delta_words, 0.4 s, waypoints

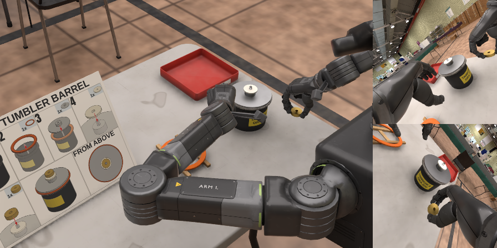R 336 988 1194, 2 100 6, -78 -2 62, 27, tips 15 24 124, 23 65 125, 6 66 125, -10 43 56, -22 42 51. L 125 930 1130, 10 88 47, -7 48 -88, 60, tips 15 -9 125, 21 -84 125, 4 -84 125, -13 -85 122, -27 -87 109. Base. Camera 1062, 0 66 75, 100 -1 0

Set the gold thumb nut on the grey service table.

R right 2 down 46 tipaway 0 close 15t501514497i499494498m500492497r500500500l500500500 L left 25 up 10 near 5 tipnear 16 ccw 9 tipleft 1 close 1t500500500i500500499m500500500r500500500 B500500500
